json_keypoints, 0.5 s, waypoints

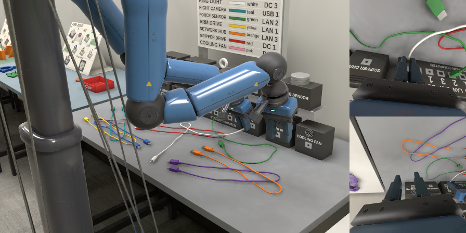R 395 -327 176, 33 7 -94, -22 97 -1, 34. L 590 -32 53, 42 0 -91, 0 100 0, 11. Base. Camera -459 -929 654, 58 72 -38, 77 -64 -5
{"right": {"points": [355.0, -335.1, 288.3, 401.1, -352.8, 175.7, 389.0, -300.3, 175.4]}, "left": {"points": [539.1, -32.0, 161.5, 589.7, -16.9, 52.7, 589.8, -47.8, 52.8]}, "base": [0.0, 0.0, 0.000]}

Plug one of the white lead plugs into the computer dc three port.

{"right": {"points": [355.3, -335.2, 288.2, 401.4, -352.9, 175.6, 389.3, -300.4, 175.3]}, "left": {"points": [563.2, -34.7, 161.8, 613.3, -23.7, 52.8, 613.4, -43.8, 52.7]}, "base": [0.0, -0.1, 0.000]}
